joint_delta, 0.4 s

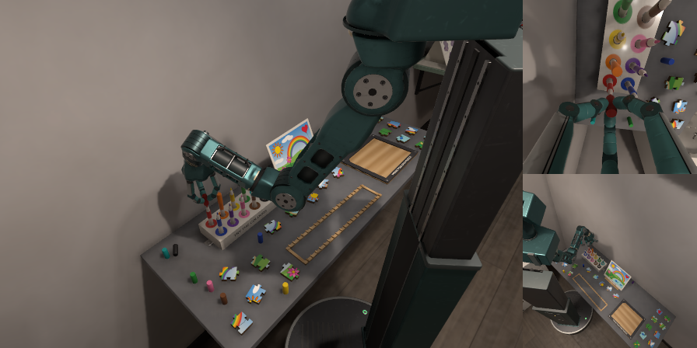R joints 15 21 95 -25 -87 -142, 509 -155 168, -1 3 -100, -53 85 3, 10, tips 0 -11 151, 12 7 152, -12 7 152. Torso joints 786. Base. Camera 204 564 873, 12 -76 -64, -99 -11 -7

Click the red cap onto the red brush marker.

R499489467498541520504t500520487i472485479m529485478 B500500500
